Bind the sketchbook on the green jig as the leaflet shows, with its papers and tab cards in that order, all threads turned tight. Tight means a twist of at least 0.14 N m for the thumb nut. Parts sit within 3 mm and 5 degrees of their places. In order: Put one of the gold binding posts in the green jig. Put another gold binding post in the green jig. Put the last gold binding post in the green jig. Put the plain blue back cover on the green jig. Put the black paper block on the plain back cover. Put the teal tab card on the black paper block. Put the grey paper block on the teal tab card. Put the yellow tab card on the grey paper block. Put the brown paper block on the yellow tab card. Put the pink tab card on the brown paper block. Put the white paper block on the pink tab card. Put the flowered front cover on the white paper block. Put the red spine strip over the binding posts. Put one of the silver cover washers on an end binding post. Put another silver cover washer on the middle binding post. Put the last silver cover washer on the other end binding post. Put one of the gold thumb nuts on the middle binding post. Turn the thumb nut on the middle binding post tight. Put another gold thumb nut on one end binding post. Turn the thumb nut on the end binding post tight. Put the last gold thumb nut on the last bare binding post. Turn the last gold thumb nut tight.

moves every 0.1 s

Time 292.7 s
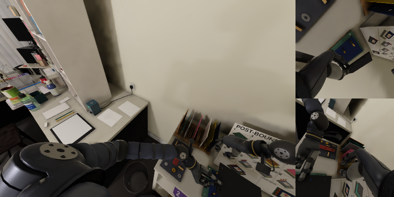C540 R596634306499600500444500583016t515531624i524563626m506562625r490540566l479539560e633558216 L586656279579490440489401503000t515461624i524446625m505447624r490457556l478459551e464625304

L502530498493504498500
L500527498
L499520499
L500510500
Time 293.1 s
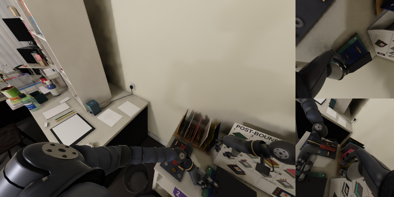C540 R596634306500600501443499582016t515531624i524563626m506562625r490540566l479539560e633558217 L586666278578486438488401507000t515461624i524446625m505447624r490457556l478459551e468627299

hold
hold
hold
L499501499501499502500
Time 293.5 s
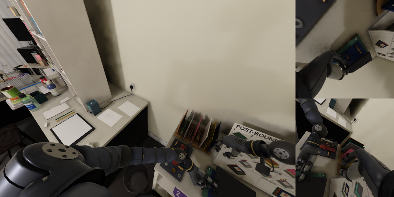C540 R596634306500600501443499582016t515531624i524563626m506562625r490540566l479539560e633558217 L586667278578487439489401507000t515461624i524446625m505447624r490457556l478459551e468627298

L499502498503498504500
L500501498506498508500
L500499499509499512500e506488519
L500498500511500515500
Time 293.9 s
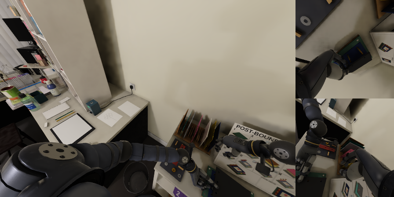C540 R596634306500600501443499582016t515531624i524563626m506562625r490540566l479539560e633558217 L586668278580501440500400498000t515461624i524446625m505447624r490457556l478459551e469625303

L500498500511501515500
L501498499510500515500
L501498499510500514500
L501499500508500511500
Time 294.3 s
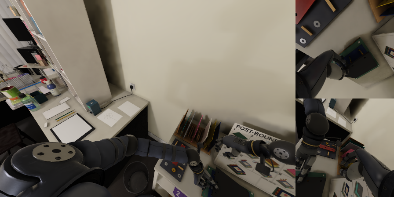C540 R596634306500600501443499582016t515531624i524563626m506562625r490540566l479539560e633558217 L586668278576531442524405481000t514461624i524446625m505446625r490457556l478459551e476619308

L501499500505500508500
R499500500 L500499500503500504500
L500499500
hold
hold
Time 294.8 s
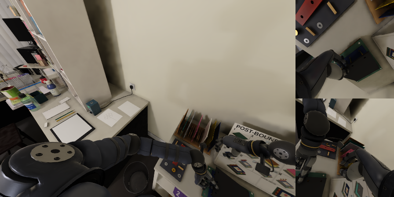C540 R596634306500600501443499582016t515531624i524563626m506562625r490540566l479539560e633558217 L586668278574537444530407477000t514460624i524446625m505446625r490457556l478459551e479618308

R497500508500498500500t500502500i500498500m500499500 L500502500500500501500
R493500518501497500500t501506499i499495499m500497499r500500498l500501498 L500504500501500502500
R487501532502495499500t500502500i500498500m500499500r500500499l500500499 L500504500502500503500
R483501544502492499500t500499500r500500501e490506543 L500504500503500504500i497512495
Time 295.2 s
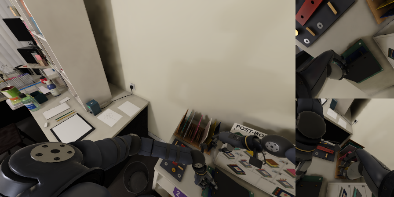C540 R594635312500600501441499581010t515534624i523560625m506560625r490540565l479539559e632559225 L586669278573539444531408476000t514460624i524446625m505446625r490457556l478459551e480618308

R481501549503491499500r500500501l500500501e486507548 L500503499506500508500
R481501550503491499500i500501500e482511547 L501501499508500510500
R481500550503491499500e478512547 L502500499507500509500
R481500550504491499500e474514546 L501500499505500507500
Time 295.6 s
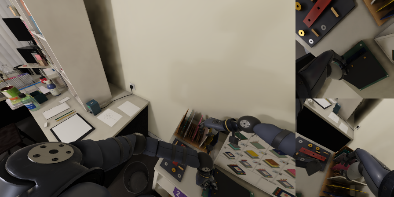C540 R584635336501600505429497570013t515532624i524561626m506561625r490540566l479539560e624563246 L586671278567554449543416468000t514460623i525445625m505445626r490457556l478459551e487615307

R480501550504491499500e470516544 L500500499503500504500t502481492i496513494m500510495
R480502550504491499500e465516543
R483503550504492499500e459516544
R487505547503494499500e453515543
